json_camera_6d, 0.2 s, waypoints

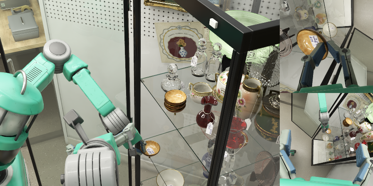R -82 98 741, -5 -13 99, 94 -33 0, 116. L 5 229 1370, 41 60 69, -82 57 -1, 6. Base. Camera 1233, 0 -79 -62
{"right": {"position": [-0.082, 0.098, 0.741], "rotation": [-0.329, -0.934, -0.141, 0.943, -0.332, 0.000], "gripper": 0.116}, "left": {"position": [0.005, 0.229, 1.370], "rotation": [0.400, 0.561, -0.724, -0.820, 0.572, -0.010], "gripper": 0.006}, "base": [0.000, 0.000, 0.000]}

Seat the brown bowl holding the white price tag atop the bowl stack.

{"right": {"position": [-0.082, 0.098, 0.740], "rotation": [-0.330, -0.934, -0.140, 0.943, -0.333, -0.001], "gripper": 0.116}, "left": {"position": [-0.005, 0.192, 1.333], "rotation": [0.401, 0.571, -0.717, -0.824, 0.567, -0.010], "gripper": 0.000}, "base": [0.000, 0.000, 0.000]}
